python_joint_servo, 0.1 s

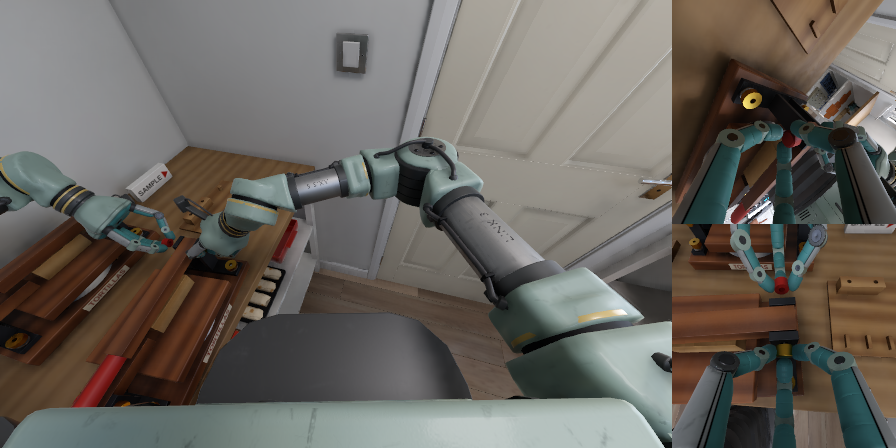R joints 87 -6 -97 98 -131 54 -38, 392 289 122, 11 67 -73, 76 -53 -37, 9, tips 0 -17 146, 15 9 146, -2 2 139. L joints 74 76 -78 84 -84 106 -65, 411 403 122, -11 -67 -73, 83 -47 31, 15, tips 0 17 147, 9 -5 143, -16 -9 146. Torso joints 385. Base. Camera 103 3 556, 64 -1 -77, -1 -100 0
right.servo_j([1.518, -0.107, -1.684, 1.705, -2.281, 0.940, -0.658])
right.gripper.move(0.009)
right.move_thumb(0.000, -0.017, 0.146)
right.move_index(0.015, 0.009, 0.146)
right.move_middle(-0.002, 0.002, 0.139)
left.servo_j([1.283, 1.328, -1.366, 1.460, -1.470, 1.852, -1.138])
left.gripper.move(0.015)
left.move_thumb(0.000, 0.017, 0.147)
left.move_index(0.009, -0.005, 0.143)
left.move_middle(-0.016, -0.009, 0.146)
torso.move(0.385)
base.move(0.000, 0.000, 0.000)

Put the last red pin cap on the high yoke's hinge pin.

right.servo_j([1.517, -0.116, -1.683, 1.694, -2.280, 0.939, -0.660])
right.gripper.move(0.000)
right.move_thumb(0.001, -0.005, 0.140)
right.move_index(0.004, -0.005, 0.138)
right.move_middle(-0.002, 0.002, 0.140)
left.servo_j([1.283, 1.328, -1.366, 1.459, -1.470, 1.853, -1.139])
left.gripper.move(0.000)
left.move_thumb(0.000, 0.012, 0.144)
left.move_middle(-0.010, -0.003, 0.143)
